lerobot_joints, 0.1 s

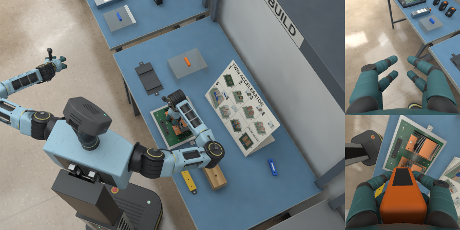R joints 48 52 -65 109 -117 88 -108, 433 -210 1063, 2 1 -100, 94 -34 1, 35, tips 19 -26 130, 19 25 130, -19 23 130, -19 -23 130. L joints 55 92 -79 118 -148 44 -15, 498 458 1136, 67 23 -71, 33 -94 1, 19, tips 19 17 131, 19 -18 131, -19 -17 131, -19 18 131. Torso joints 929. Base. Camera -334 -474 2907, 38 14 -91, 34 -94 -1
{"right_j1.pos": 48.3, "right_j2.pos": 51.9, "right_j3.pos": -65.0, "right_j4.pos": 109.4, "right_j5.pos": -116.7, "right_j6.pos": 88.2, "right_j7.pos": -107.8, "right_grip.pos": 31, "right_thumb_x.pos": 18.7, "right_thumb_y.pos": -25.7, "right_thumb_z.pos": 130.0, "right_index_x.pos": 18.6, "right_index_y.pos": 25.1, "right_index_z.pos": 130.3, "right_middle_x.pos": -18.6, "right_middle_y.pos": 22.5, "right_middle_z.pos": 130.3, "right_ring_x.pos": -18.6, "right_ring_y.pos": -23.2, "right_ring_z.pos": 130.4, "left_j1.pos": 54.8, "left_j2.pos": 92.3, "left_j3.pos": -79.1, "left_j4.pos": 117.6, "left_j5.pos": -147.7, "left_j6.pos": 44.1, "left_j7.pos": -15.1, "left_grip.pos": 17, "left_thumb_x.pos": 18.5, "left_thumb_y.pos": 17.3, "left_thumb_z.pos": 130.9, "left_index_x.pos": 18.6, "left_index_y.pos": -17.6, "left_index_z.pos": 131.1, "left_middle_x.pos": -18.6, "left_middle_y.pos": -17.5, "left_middle_z.pos": 131.1, "left_ring_x.pos": -18.6, "left_ring_y.pos": 18.0, "left_ring_z.pos": 131.3, "t1.pos": 929.5, "forward.pos": 0.0, "left.pos": 0.0, "turn_left.pos": 0.0}

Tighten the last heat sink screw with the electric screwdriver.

{"right_j1.pos": 48.0, "right_j2.pos": 51.4, "right_j3.pos": -65.4, "right_j4.pos": 108.7, "right_j5.pos": -117.3, "right_j6.pos": 87.6, "right_j7.pos": -107.8, "right_grip.pos": 18, "right_thumb_x.pos": 18.1, "right_thumb_y.pos": 7.5, "right_thumb_z.pos": 114.4, "right_index_x.pos": 19.6, "right_index_y.pos": -22.1, "right_index_z.pos": 99.2, "right_middle_x.pos": -17.6, "right_middle_y.pos": -20.5, "right_middle_z.pos": 103.3, "right_ring_x.pos": -17.6, "right_ring_y.pos": 20.7, "right_ring_z.pos": 103.4, "left_j1.pos": 54.8, "left_j2.pos": 92.3, "left_j3.pos": -79.1, "left_j4.pos": 117.6, "left_j5.pos": -147.8, "left_j6.pos": 44.0, "left_j7.pos": -15.1, "left_grip.pos": 17, "left_thumb_x.pos": 18.5, "left_thumb_y.pos": 17.3, "left_thumb_z.pos": 130.9, "left_index_x.pos": 18.6, "left_index_y.pos": -17.9, "left_index_z.pos": 130.9, "left_middle_x.pos": -18.6, "left_middle_y.pos": -17.5, "left_middle_z.pos": 131.1, "left_ring_x.pos": -18.6, "left_ring_y.pos": 18.0, "left_ring_z.pos": 131.3, "t1.pos": 929.5, "forward.pos": 0.0, "left.pos": -0.2, "turn_left.pos": 0.0}
